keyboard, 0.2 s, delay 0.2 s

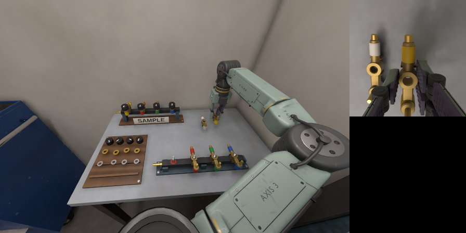R 221 406 498, -1 100 0, 100 1 3, 22. Base. Camera 468, 0 64 77, 100 0 0

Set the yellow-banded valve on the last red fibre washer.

> a23 r6 s26 x8
